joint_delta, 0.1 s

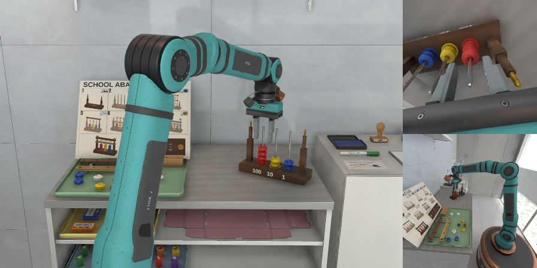R joints 17 13 91 0 76 -2, 754 -214 128, 0 0 -100, 26 97 0, 38. Camera -659 -412 599, 91 27 -31, 28 -96 0

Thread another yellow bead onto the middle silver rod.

R501488467500545499500
